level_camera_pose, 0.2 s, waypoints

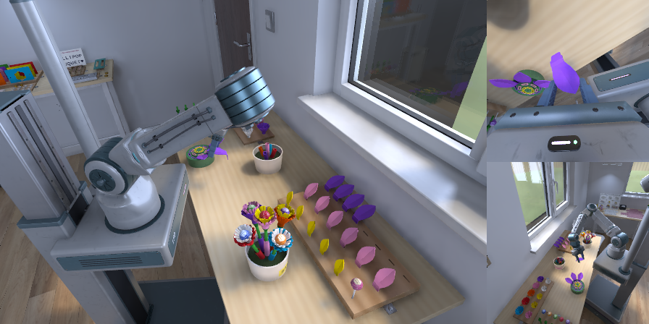R -156 576 873, -39 92 -3, -18 -11 -98, 45. Base. Camera 704, -5 59 81, 100 9 0
R461644468461592497482489402045 B500500500

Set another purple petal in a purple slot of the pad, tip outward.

R435648483472592473547488413045
